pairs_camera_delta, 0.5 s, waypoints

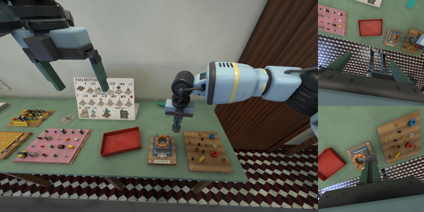R 85 80 498, 1 74 67, 99 10 -14, 8. L -201 -53 276, 0 74 67, 100 2 -2, 110. Base. Head 2 42. Camera 609, 0 -74 -67

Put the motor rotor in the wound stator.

R: position x=-66 y=+54 z=+31 rotation rx=-0.1 ry=-5.7 rz=-4.7 grip=-3 | L: position x=+0 y=+0 z=+0 | base forward=+0 left=+0 turn_left=+0.0
